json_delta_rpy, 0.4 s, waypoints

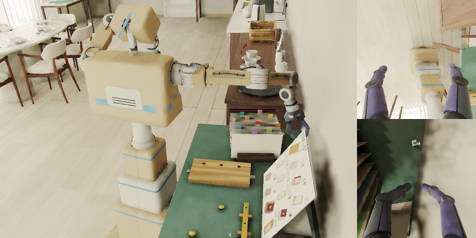R 203 -772 111, -11 -32 -94, 24 -93 29, 20, tips 0 -19 146, 0 18 146. L 393 111 266, 0 0 -100, 0 -100 0, 126, tips 0 75 146, 0 -74 147. Base. Camera -1273 -823 1007, 79 38 -48, 40 -92 -6

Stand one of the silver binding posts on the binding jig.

{"right": {"position": {"x": 84.3, "y": 1.3, "z": -28.3}, "rotation": {"roll": 0.0, "pitch": 0.7, "yaw": 1.5}, "thumb": {"thumb_x": 0.0, "thumb_y": 0.4, "thumb_z": 0.1}, "index": {"index_x": 0.0, "index_y": 0.8, "index_z": 0.2}}, "left": {"position": {"x": 1.4, "y": 0.3, "z": -0.6}, "rotation": {"roll": 0.0, "pitch": 0.1, "yaw": 0.0}}, "base": {"forward": 0.1, "left": 0.0, "turn_left": 0.0}}
